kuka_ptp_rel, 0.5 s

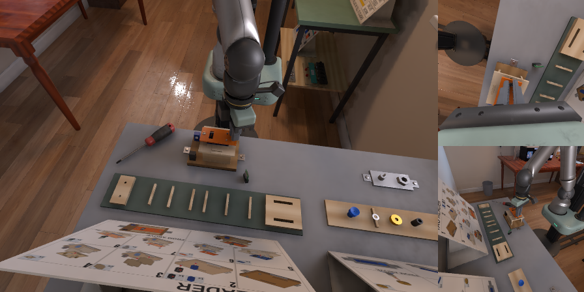R joints 35 18 50 115 -17 54 -90, 467 53 867, 0 0 -100, 92 39 0, 7. Torso joints 368. Camera 874 52 1359, -59 -6 -80, -14 99 3

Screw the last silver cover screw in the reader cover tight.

PTP_REL {A1 -9.13, A2 -2.49, A3 -11.30, A4 0.11, A5 4.96, A6 -1.10, A7 59.25}
GRIP(0.0)
